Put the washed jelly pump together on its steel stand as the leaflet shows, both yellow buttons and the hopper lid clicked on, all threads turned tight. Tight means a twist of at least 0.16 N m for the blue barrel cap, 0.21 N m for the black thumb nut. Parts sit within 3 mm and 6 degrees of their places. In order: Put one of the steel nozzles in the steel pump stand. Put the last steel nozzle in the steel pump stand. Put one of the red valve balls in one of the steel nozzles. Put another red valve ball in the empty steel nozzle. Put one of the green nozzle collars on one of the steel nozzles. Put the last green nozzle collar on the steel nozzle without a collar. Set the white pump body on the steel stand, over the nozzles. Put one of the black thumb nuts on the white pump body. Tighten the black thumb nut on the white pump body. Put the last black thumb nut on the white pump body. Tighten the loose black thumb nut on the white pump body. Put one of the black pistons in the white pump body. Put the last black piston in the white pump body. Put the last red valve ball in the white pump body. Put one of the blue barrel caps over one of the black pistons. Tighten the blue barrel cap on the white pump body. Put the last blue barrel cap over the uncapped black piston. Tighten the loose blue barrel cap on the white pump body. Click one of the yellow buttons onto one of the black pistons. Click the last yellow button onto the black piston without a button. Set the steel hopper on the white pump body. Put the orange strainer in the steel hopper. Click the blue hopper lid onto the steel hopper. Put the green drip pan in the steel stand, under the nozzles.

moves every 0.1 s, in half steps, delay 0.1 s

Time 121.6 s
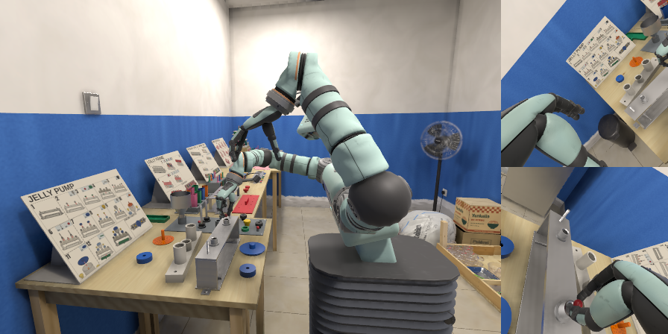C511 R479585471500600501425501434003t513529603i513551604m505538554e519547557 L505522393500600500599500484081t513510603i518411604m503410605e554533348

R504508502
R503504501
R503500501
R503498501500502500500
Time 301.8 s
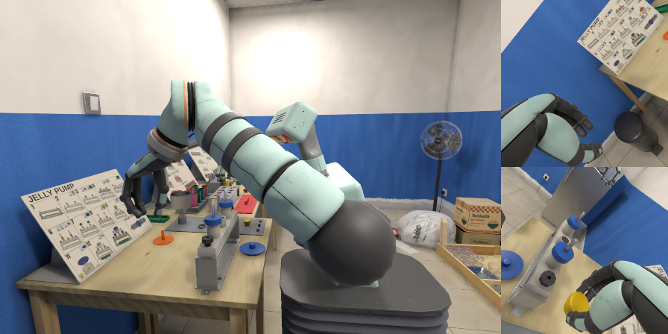C511 R477557496500600501452501412024t512522604i518558605m503558605e527546567 L457540357500600499597500476020t512477604i517444606m503445605e530535313

R493454373
R494466370
R494474370
R493478373
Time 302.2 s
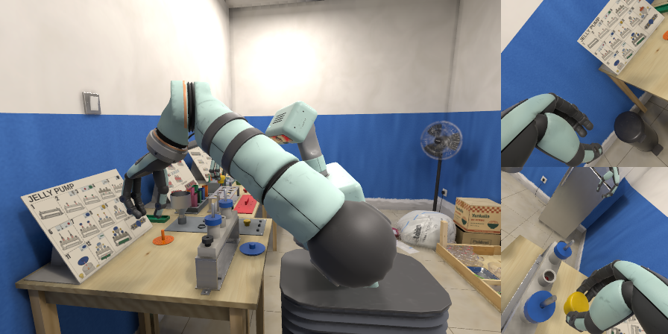C511 R475550467500600502452502412024t512522604i518558605m503558605e506538549 L456541357500600499597500476020t512477604i517444606m503445605e530535313

R494484375
R494492377
R494502389
R495514405
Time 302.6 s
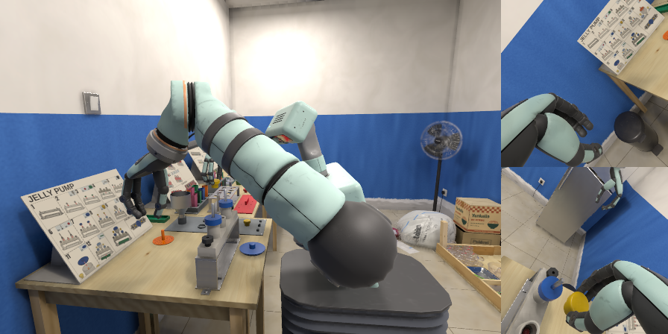C511 R474548441500600502452502413024t512522604i518558605m503558605e493532528 L457541356500600499597500476020t512477604i517444606m503445605e530535313

R498528439
R499534472
R500522493496500501500
hold
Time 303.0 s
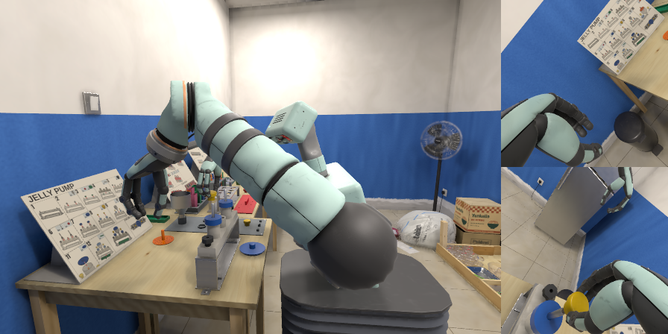C511 R473554432500600501452501413024t512522604i518558605m503558605e490534522 L457541357500600500597500476020t512477604i517444606m503445605e530535313

hold
Rt502516496i499487496m501495499
R502498503
R504500507496500498500
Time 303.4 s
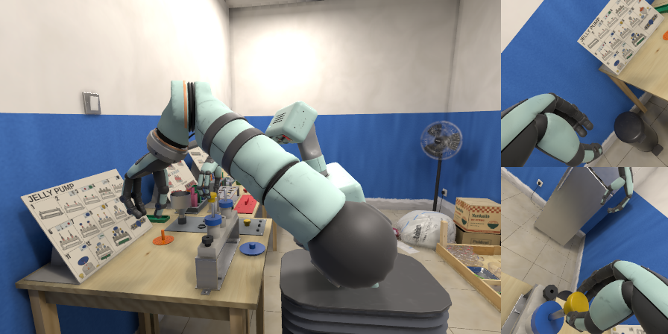C511 R473555432500600500452500413024t512521604i517558605m503558605e490534522 L457541356500600500597500476020t512477604i517444606m503445605e530535313

R505500508493500497500e496524512
R504504507494500499500
R505510504
R504512502
